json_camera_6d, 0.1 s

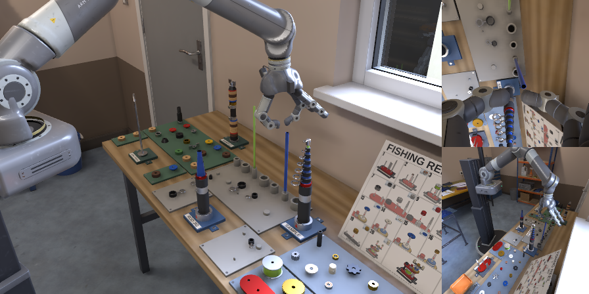R 178 -64 1178, 11 87 48, 92 -27 28, 15, tips 0 -20 158, 30 123 159, 0 18 160, -30 124 157. Base. Camera 763, -4 -89 -46
{"arm": {"position": [0.178, -0.064, 1.178], "rotation": [-0.376, -0.410, 0.831, 0.920, -0.274, 0.281], "gripper": 0.015, "thumb": [0.000, -0.020, 0.158], "index": [0.030, 0.123, 0.159], "middle": [0.000, 0.018, 0.160], "ring": [-0.030, 0.124, 0.157]}, "base": [0.000, 0.000, 0.000]}

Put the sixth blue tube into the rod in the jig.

{"arm": {"position": [0.194, -0.061, 1.185], "rotation": [-0.376, -0.411, 0.831, 0.918, -0.287, 0.274], "gripper": 0.015, "thumb": [0.000, -0.020, 0.158], "index": [0.030, 0.125, 0.156], "middle": [0.000, 0.018, 0.160], "ring": [-0.030, 0.125, 0.157]}, "base": [0.000, 0.000, 0.000]}
